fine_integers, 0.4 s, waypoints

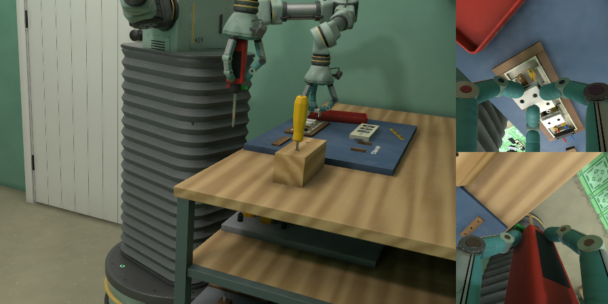R 470 -253 1018, -5 -4 -100, -78 -62 6, 37, tips 0 -23 144, 24 12 146, -27 11 146. L 397 220 866, 0 0 -100, 95 33 1, 24, tips 0 19 131, 19 -9 132, -18 -9 132. Base. Camera 1322 -1196 1180, -65 71 -27, 72 69 6
46987,-25315,101777,27801,-13331,-351,3684,0,-2291,14424,2439,1233,14579,-2689,1094,14613,39690,21991,86646,18234,25566,82,2407,0,1890,13093,1880,-873,13194,-1838,-900,13190,0,0,0

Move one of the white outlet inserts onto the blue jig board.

47021,-25306,101894,27898,-13341,-385,2283,0,152,13125,-1137,-498,12182,1175,-719,12113,45332,23901,86762,18345,25544,-33,933,0,1824,13066,1271,-869,12887,-1251,-870,12895,-8,36,10
